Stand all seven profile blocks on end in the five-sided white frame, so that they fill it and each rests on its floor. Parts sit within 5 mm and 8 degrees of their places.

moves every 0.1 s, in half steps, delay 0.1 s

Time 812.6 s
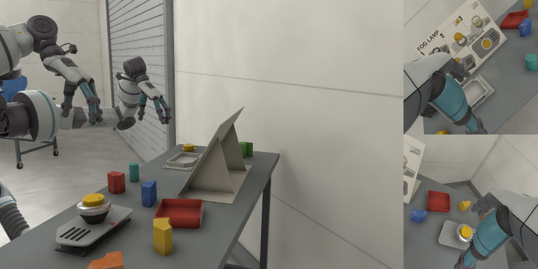C513 R411538491500600499582500443119t521486652i530630654m506630655e303520438 L443567624499600500418500557119t521514652i530370654m506370654e389582722

hold
B500501500
B501504500
B501508500
B502512500
B503516500
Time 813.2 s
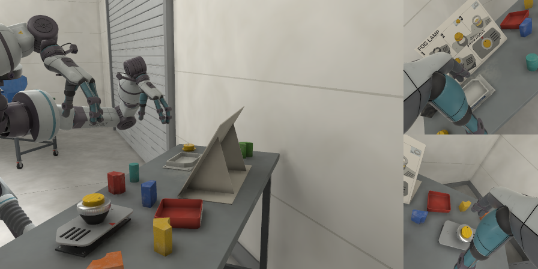C513 R412538492500600499582500443119t521486652i530630654m506630655e305520440 L445566625500600500418500557119t521514652i530370654m506370654e391582724

B503519500
B504523500
B504526500
B505529500
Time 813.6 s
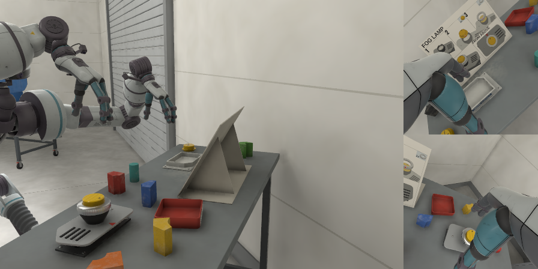C513 R419538498500600499582500443119t521486652i530630654m506630655e312520447 L451566631500600500418500557119t521514652i530370654m506370654e397582731

B505531500
B505534500
B506536500
B506537500
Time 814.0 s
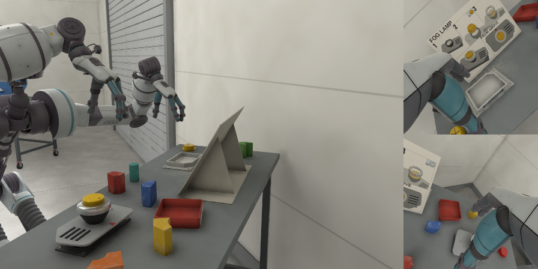C513 R428538509500600499582500443119t521486652i530630654m506630655e321520458 L460566642499600500418500557119t521514652i530370654m506370654e407582742

B506538500
B506539500
B507539500
B507539500
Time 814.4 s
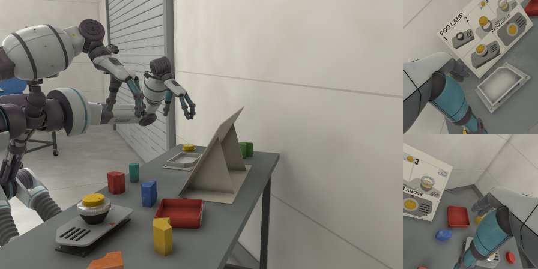C513 R440538521500600499582500443119t521486652i530630654m506630655e333520470 L472567654499600500418500557119t521514652i530370654m506370654e419582754

B506538499
B506538499
B506536500
B506535500
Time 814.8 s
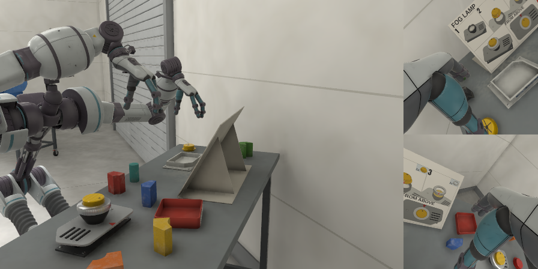C513 R451538532500600499582500443119t521486652i530630654m506630655e344520481 L484567665499600500418500557119t521514652i530370654m506370654e430582765

B505532500
B505530500
B505527500
B504524500
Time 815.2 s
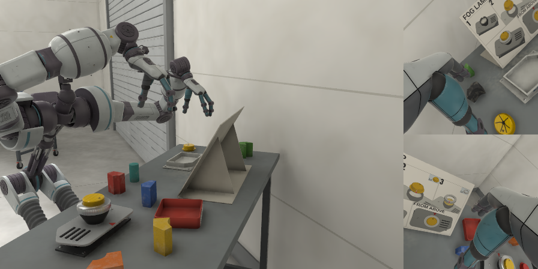C513 R461538543500600499582500443119t521486652i530630654m506630655e354520491 L493567675499600500418500557119t521514652i530370654m506370654e440582775

B503521500
B503517500
B502514500
B501510500
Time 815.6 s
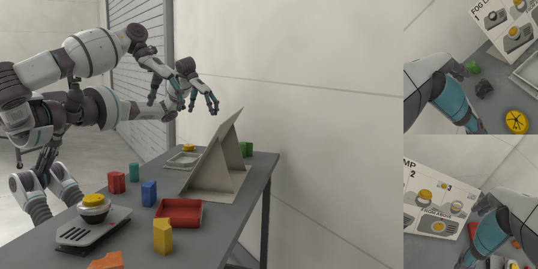C513 R467538549500600499582500443119t521486652i530630654m506630655e359520497 L499567682499600500418500557119t521514652i530370654m506370654e445582780

B501506500
hold
hold
hold
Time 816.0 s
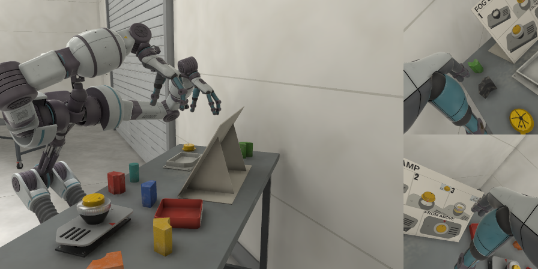C513 R469538550500600499582500443119t521486652i530630654m506630655e360520498 L501567683499600500418500557119t521514652i530370654m506370654e446582782

hold
hold
hold
E493512
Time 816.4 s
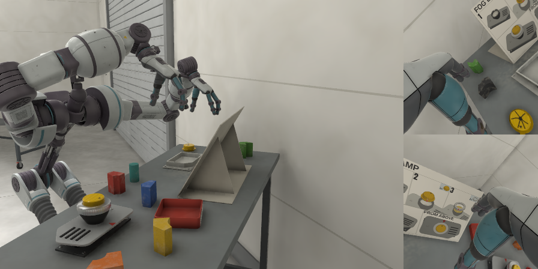C513 R468538550500600499582500443119t521486652i530630654m506630655e360520498 L501567683499600500418500557119t521514652i530370654m506370654e446582782

E479537
E463565
E455579
E460570
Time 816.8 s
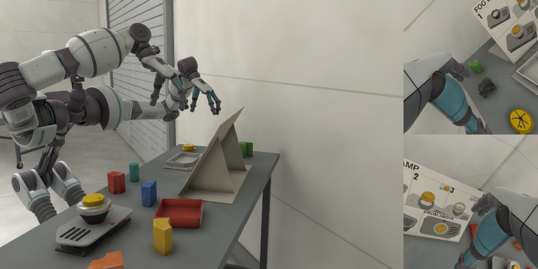C513 R468538550500600499582500443119t521486652i530630654m506630655e360520498 L501567683499600500418500557119t521514652i530370654m506370654e446582781

hold
hold
hold
hold
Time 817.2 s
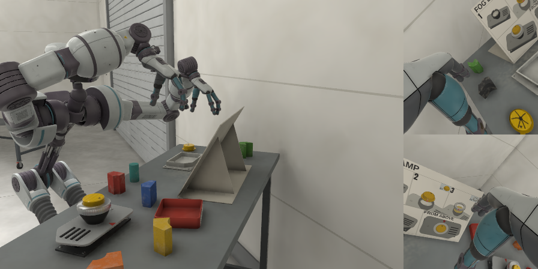C513 R468538550500600499582500443119t521486652i530630654m506630655e360520498 L501567683499600500418500557119t521514652i530370654m506370654e446582781

hold
hold
hold
L516508488t500498501i500502501m500503500
L534520472t500494501i500506501m500506500
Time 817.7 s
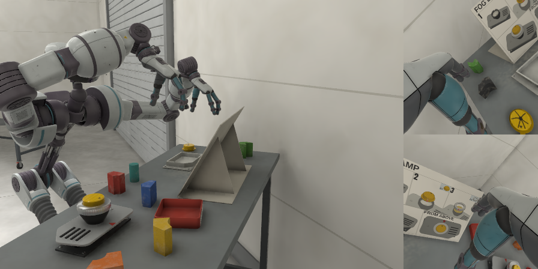C513 R468538550500600499582500443119t521486652i530630654m506630655e360520498 L502567682499600500418500557119t521513652i530371654m506371654e446581782

L553530456t500491501i500509501m500509500
L566536448500498500500t500490501i500510500m500510500
L572540445499498498500t500490500i500509500m500511500
L572540442498498497500t500496500i500504500m500505500
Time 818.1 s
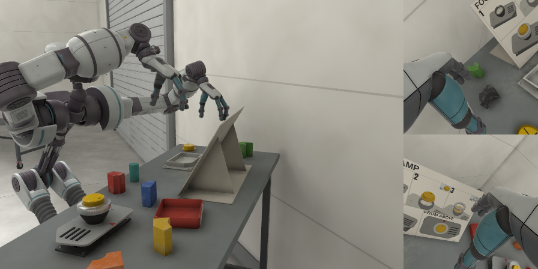C513 R468538550500600499582500443119t521486652i530630654m506630655e360520498 L515574672498600501417498556097t522501654i530384655m506383654e449565781

L572540442498498497500t500496500i500504500m500505500
L572540442i500501500m500501500
L572540442498498497500t500490501i500506501m500503500
L574540441t500498500i500501500e534410444
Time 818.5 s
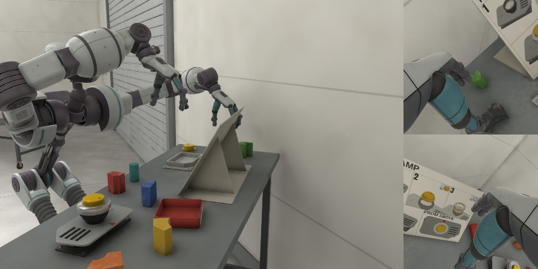C513 R468538550500600499582500443119t521486652i530630654m506630655e360520498 L530583660499600501417498555088t522495654i530388655m506387654e454539774

L574540441496498498500t500496500i500503500m500502500e539428437
L571540443t500490500i500507500m500505500
L558532453t500502500i500498500m500501500
L544522464498498497500i500497499m500499500
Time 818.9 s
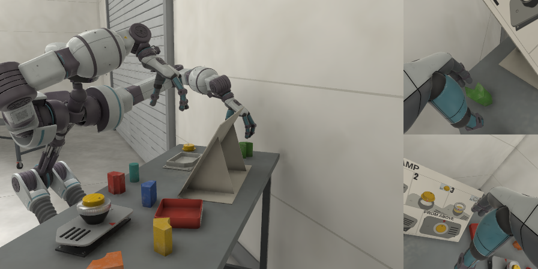C513 R469538550500600499582500443119t521486652i530630654m506630655e360520498 L545591648499600501416499554076t522488654i530393655m506391654e462525759

L524512481i500496499
Lt500503499
hold
hold
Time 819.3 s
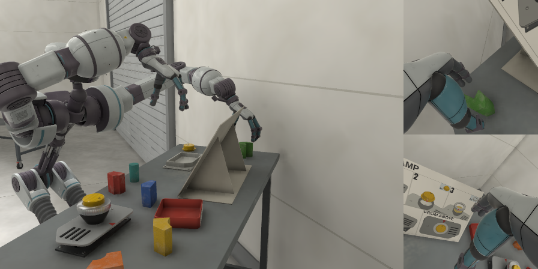C513 R468538550500600499582500443119t521486652i530630654m506630655e360520498 L548592646500600500416500554086t522495653i530389654m506389654e464523756

hold
hold
L501514497500502500500t500495500i500505500m500504500
L502528496501504502500t500492500i500508500m500507500
L502538496501504502500t500489500i500510500m500510500
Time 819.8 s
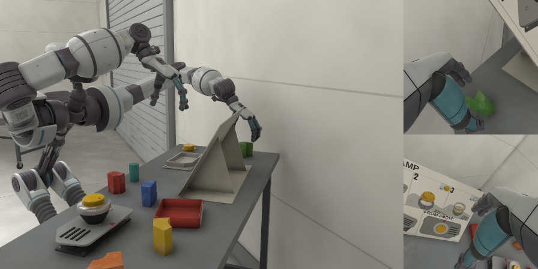C513 R468538550500600499582500443119t521486652i530630654m506630655e360520498 L548594645500600500416500555081t522493653i530392654m506391654e465524756

L502540496t500489500i500510500m500510500
L502534499t500489500i500511500m500511500
L500522500t500490500i500511500m500511500
Lt500491500i500511500m500511500
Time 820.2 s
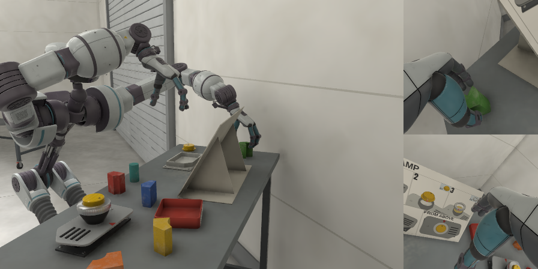C513 R469538550500600499582500443119t521486652i530630654m506630655e360520498 L548602645500600500417499556054t522479653i530405654m506404655e466525755

Lt500491500i500504500m500505500
L500500500t500497500i500504500m500505500
Lm500501499
Lt500493499i500507499m500503499
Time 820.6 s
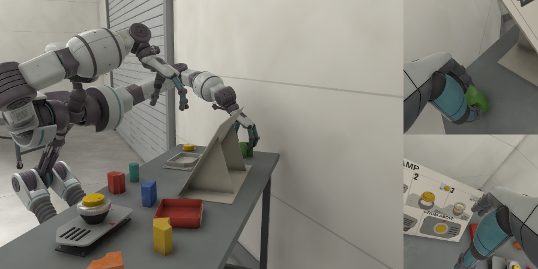C513 R468538550500600499582500443119t521486652i530630654m506630655e360520498 L548602645500600500417500556043t522475653i530412655m506412655e466525755

Lt501486497i500509498m500504498
hold
Lt501485497i500511498m500507499
L500496500
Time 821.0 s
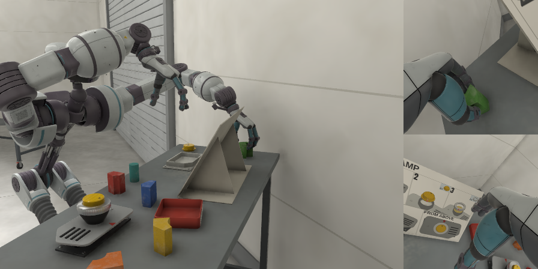C513 R468538550500600499582500443119t521486652i530630654m506630655e360520498 L548602645500600500417500556040t522473653i530413654m506412654e466525755

L500474500
L497450499500506500500i500510498
L486436499500528500500
L473434502500550500500
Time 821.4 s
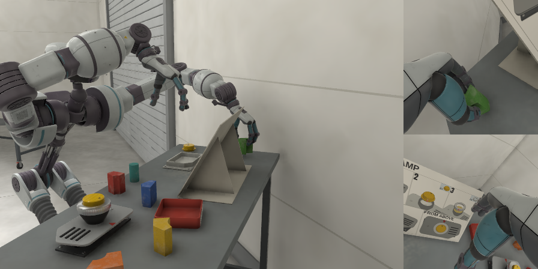C513 R468538550500600499582500443119t521486652i530630654m506630655e360520498 L547594645500600500422500563040t522474653i529414655m506413655e464525757

L461442505500564500500
L449450505500568500500
L443456502501570502500
L439458500499570503500
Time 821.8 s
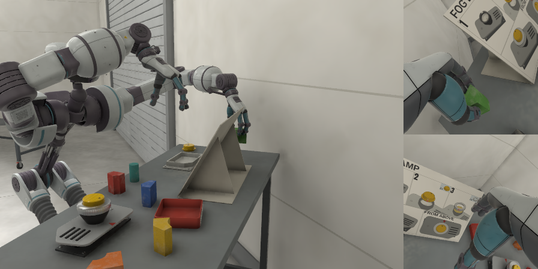C513 R469538550500600499582500443119t521486652i530630654m506630655e360520498 L537583646501600501460500592040t522474653i529414655m506413655e462531762

L435464493500570504500
L433474487502570503500
L434484480502572503500
L434496472502572503500
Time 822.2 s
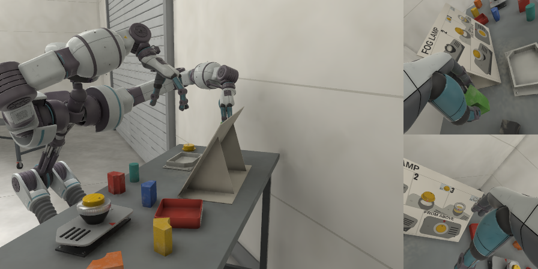C513 R468538550500600499582500443119t521486652i530630654m506630655e360520498 L523576643501600500511499599040t522474653i529414655m506413655e465530759

L434506465502570503500
L437514461501570502500
L439518458501570502500
L441522457502570503500
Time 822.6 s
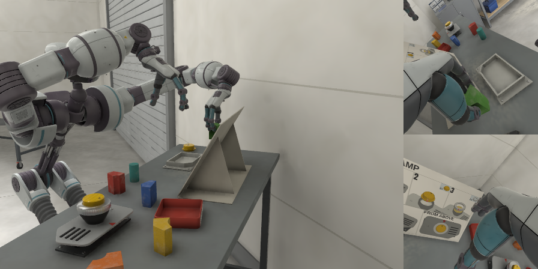C513 R468538550500600499582500443119t521486652i530630654m506630655e360520498 L509578636502600500559499581040t522474653i529414655m506413655e471527749

L442522456502570503500
L443522453501570502500
L445520452503570501500
L446520451503570501500
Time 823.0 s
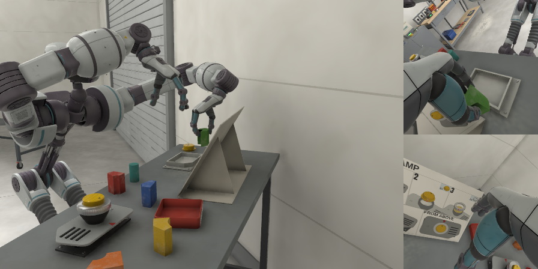C513 R468538550500600499582500443119t521486652i530630654m506630655e360520498 L497583626502600500591499541040t522474653i529414655m506413655e478523733

L447518448501570502500
L449516447501570502500
L449516447503568501500
L453518449503564501500
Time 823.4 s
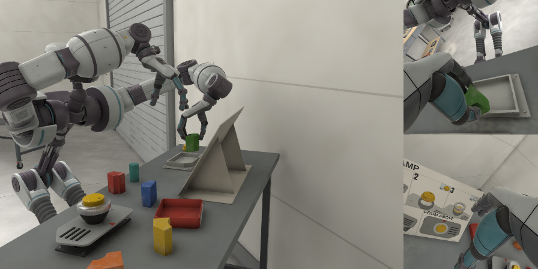C513 R469538550500600499582500443119t521486652i530630654m506630655e360520498 L486586615501600500600499490040t522474653i529414655m506413655e483519712

L466528464502546499500
L485536483500526500500
L496526498500512500500
hold
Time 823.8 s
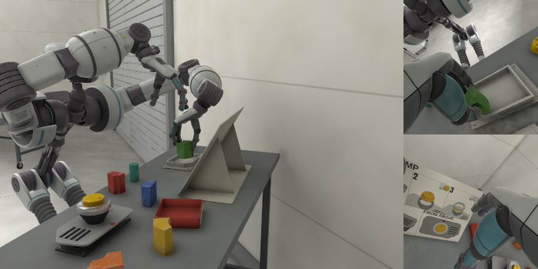C513 R468538550500600499582500443119t521486652i530630654m506630655e360520498 L482592610501600500594499467040t522474653i529414655m506413655e485520702

L500500500
hold
hold
hold
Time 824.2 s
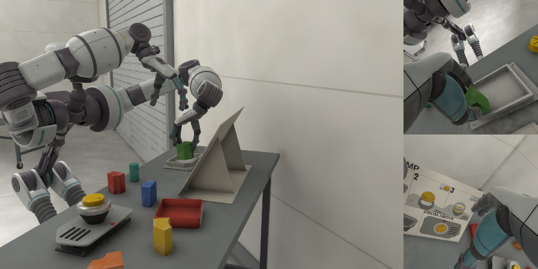C513 R468538550500600499582500443119t521486652i530630654m506630655e360520498 L482592610501600500594499467040t522474653i529414655m506413655e485520702

hold
hold
L499500503498500501500
L498504504499500503500
L499506505
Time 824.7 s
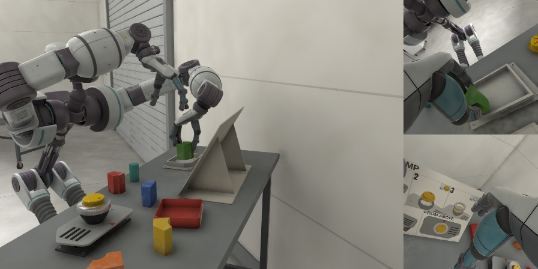C513 R468538550500600499582500443119t521486652i530630654m506630655e360520498 L482593610500600499594499467040t522474653i529414655m506413655e485520703

L499508505
L499508503498500501500
L498510501
L498514501
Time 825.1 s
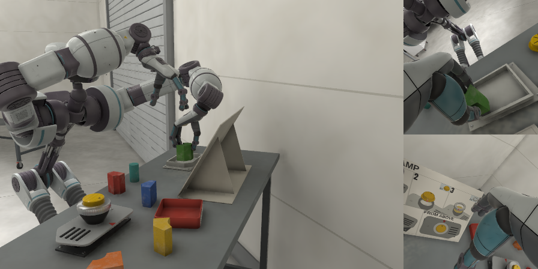C513 R468538550500600499582500443119t521486652i530630654m506630655e360520498 L482594611500600499594500467040t522474653i529414655m506413655e486521704

L500518500
L500518500
L500516500
L501514497
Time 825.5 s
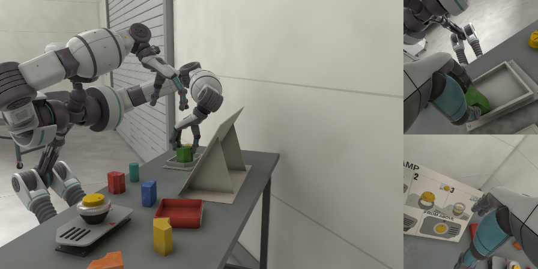C513 R468538550500600499582500443119t521486652i530630654m506630655e360520498 L481598611500600499594500467040t522474653i529414655m506413655e486523704

L501512495
L502508496
L503504498
L502502499
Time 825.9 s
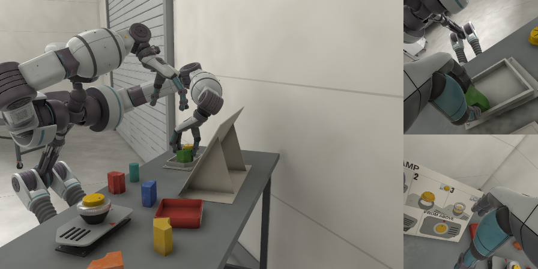C513 R468538550500600499582500443119t521486652i530630654m506630655e360520498 L482600610500600499594500467040t522474653i529414655m506413655e487524703

hold
hold
hold
R500512477500496500500t500503501i500497501m500497500 L500502500t501492499i500505499m500503499
R502524450500492500500t500506501i500493501m500493500 Lt500501500i500501500m500501500
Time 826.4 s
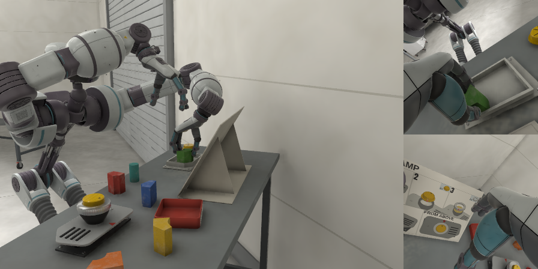C513 R468539549500600499583500444119t521487652i530629654m506630654e359521497 L482600610500600499594500467040t522474653i529414655m506413655e487524702

R503540421500486500500t500510501i500490501m500490500 L499502498i500499500m500499500
R503550402502480499500t500510500i500490500m500489500e445556461
R504554392502476499500t500510500i500491500m500490500e442556463 Lt500499500i500498500m500498500
R503554390502476499500t500510500i500491500m500490500e448556469 L500500500t500501500m500498500
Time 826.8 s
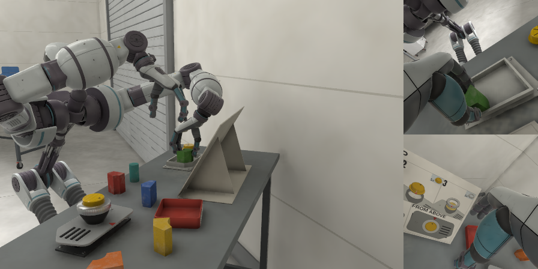C513 R469549529500600499590500455095t522500653i530615655m506616654e349532489 L482601610500600499594500467044t522476653i529412655m506411655e487524703

R504556392502478499500t500506500i500496500m500495500e447556471 L500496500t500504500i500494500m500494500
R504556392499478498500t500505500i500497500m500495500 L500488500t500507500i500493500m500492500
R504552392499478498500i500500499m500499500 L500470500t500505500m500495500
R503554390500478500500t500509500i500495500m500497500 L503458505500494500500t500501500
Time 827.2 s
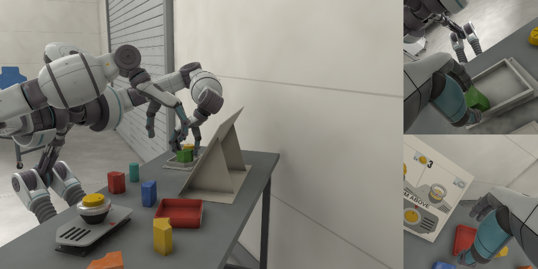C513 R470561506499600499596500472082t522507653i530610655m506610654e341543484 L482598610500600499594500467057t522482653i529405655m506404655e486522703

R505554389501478497500t500501500i500499500 L518448526500472500500t500498500
R504554392501478497500i500499500m500499500e480538491 L535448554500450500500
R504554395500478500500e490532495 L551460579501436502500
R505552396499476498500e502534496 L558474591501430502500
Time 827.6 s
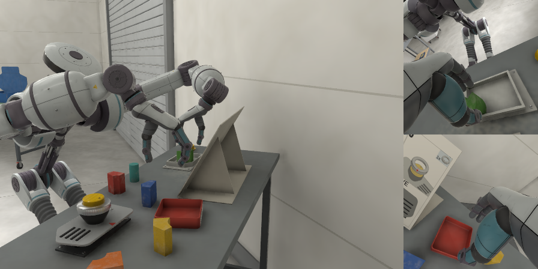C513 R471572482500600500599500488079t521509653i530608655m506608654e337552482 L488587620500600499600500498055t522480653i529405655m506404655e482521719

R507554393499476498500e512532500 L561482592500430500500
R505556389499478498500 L560486590500432500500e460538623
R503552390500478500500 L559482588500432500500
R502556396498480501500 L560484590500430500500
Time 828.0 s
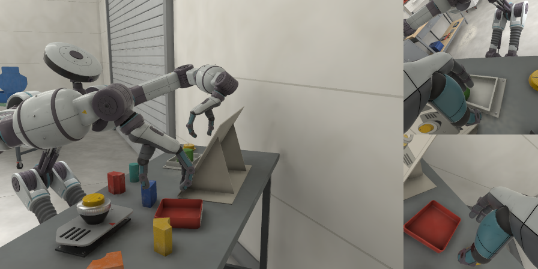C513 R472584459500600501600500506079t521508653i530608654m506608654e342559483 L501584640500600500588500548055t522480653i529405655m506404655e474529745

R507542416497484499500 L559480588500432500500
R505532439497490499500 L556484588500436500500
R502514468 L547486572500448500500
R499504491498498501500 L534490552500464500500
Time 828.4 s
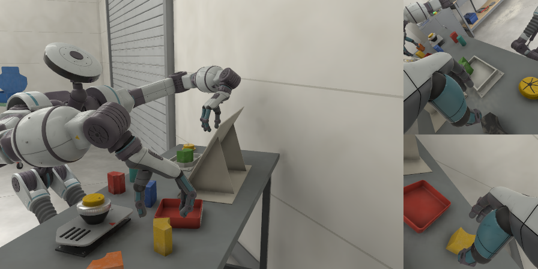C513 R473591446500600501599500515079t521508653i530608654m506608654e349562485 L512580658499600500557501582055t522480653i529405655m506404655e464538763

R499500498 L518494526
L507498507502496499500
hold
L499500498
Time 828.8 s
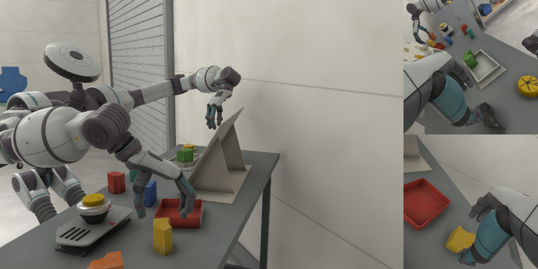C513 R473591445500600500599500515079t521508653i530608654m506608654e350562485 L515580661499600500550500586055t522480653i529405655m506404655e462540765

hold
hold
R497514502t500502500i500498500m500498500e489500497
R493530504499498498500t500505500i500494500m500495500
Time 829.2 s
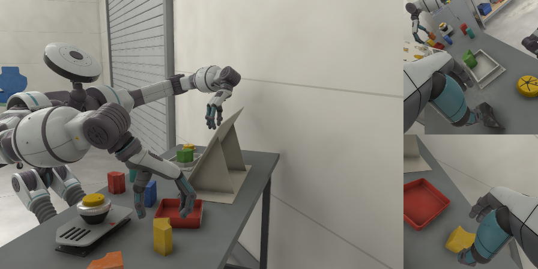C513 R473592446500600500599500515079t521509653i530608654m506608654e349561485 L515580661500600500551500586055t522480653i529405655m506404655e462540765

R494538501t500509500i500491500m500492500
R497540502t500510500i500490500m500490500
R498532501t500511500i500490500m500489500
R500522500t500510500i500489500m500489500
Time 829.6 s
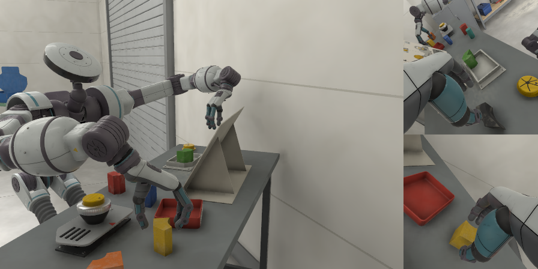C513 R472600446500600500599500516056t522520653i530596655m506596655e346566484 L515580661500600500551500586055t522480653i529405655m506404655e462540765

R500510500t500509500i500489500m500489500
R500504500t500509500i500489500m500489500
Rt500509500i500495500m500495500
Rt500498500i501500500
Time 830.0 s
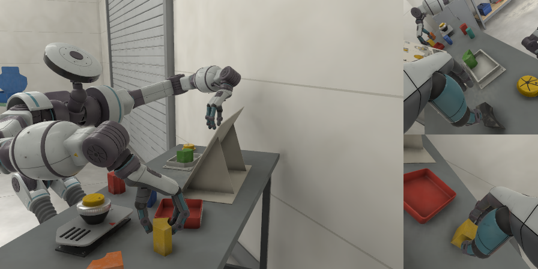C513 R472601446500600500599500516036t522529654i530585655m506585655e346566484 L515580661500600500551500586055t522480653i529405655m506404655e462540765

Rt500503499i500497499m500498499
Rt500509497i500492498m500496498
Rt501515497i499490498m500495498
hold
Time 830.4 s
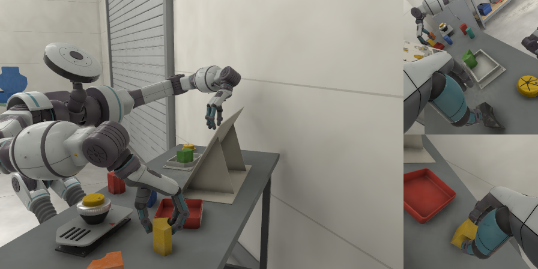C513 R472601446500600500599500516034t521529653i530583654m506584654e346566484 L515580661500600500551500586055t522480653i529405655m506404655e462540765

R500494500t501515497i500491498m500494499
R500472500
R500450507
R498438534500492500500e499470498
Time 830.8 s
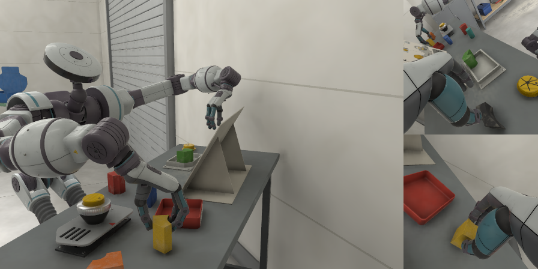C513 R472596446501600500599499516034t522529653i530583654m506584655e347564484 L515580661500600500551500586055t522480653i529405655m506404655e462540765

R496442566500486500500e488472496
R496454589500482500500
R495470604501480502500
R494478609501480502500
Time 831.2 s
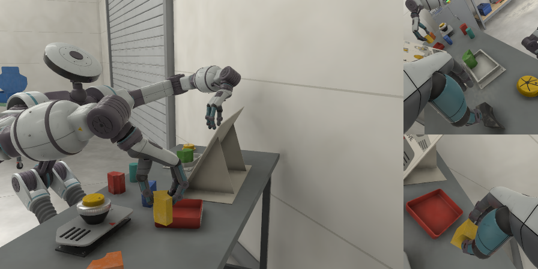C513 R471586464501600499596500528034t522529653i530583654m506584655e343561483 L515580661500600500551500586055t522480653i529405655m506404655e462540765

R494478609503480501500
R494480609503480501500e487492498
R495482611503480501500
R493482612501480502500
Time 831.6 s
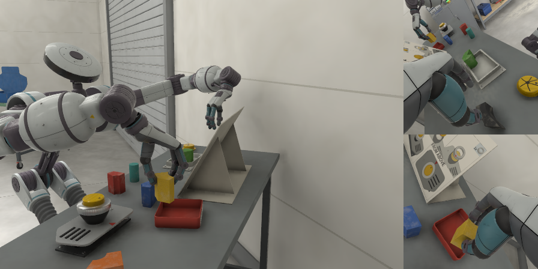C513 R470582487501600499591500541034t522529653i530583654m506584655e340560483 L515580661500600500551500586055t522480653i529405655m506404655e462540765

R495486611503480501500
R495486611503480501500
R495488611503482501500e514496503
R496486613503482501500e519490505
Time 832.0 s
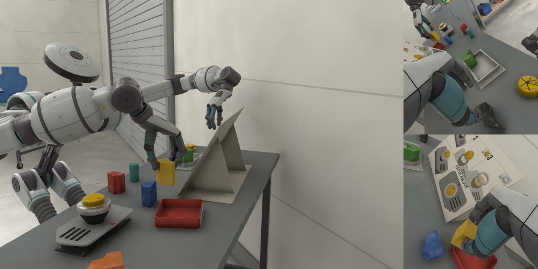C513 R468579510500600499584500554034t522529653i530583654m506584655e342560483 L515580661500600500551500586055t522480653i529405655m506404655e462540765

R493486612502480499500e522494505
R493490612500480500500e527498507
R495490611501480502500e531494509
R495490611503480501500e534494510
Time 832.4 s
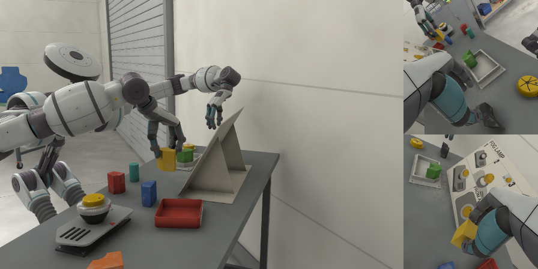C513 R467576534501600499576500565034t522529653i530583654m506584655e348558485 L515580661500600500551500586055t522480653i529405655m506404655e462540765

R494488609503480501500e538494512
R494492609501480502500e547496516
R495488611502482499500e548492517
R495494611502482499500e545494517
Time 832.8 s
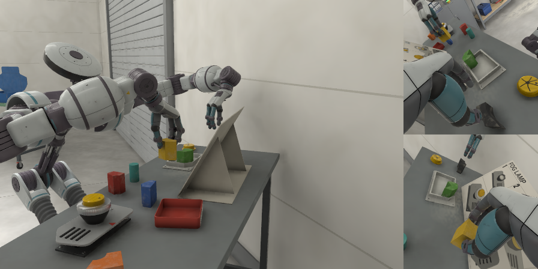C513 R466574558501600499566500575034t522529653i530583654m506584655e357557488 L515580661500600500551500586055t522480653i529405655m506404655e462540765

R494494609503480501500
R494494609501480502500
R494496609500482500500
R494498609500482500500e558490530
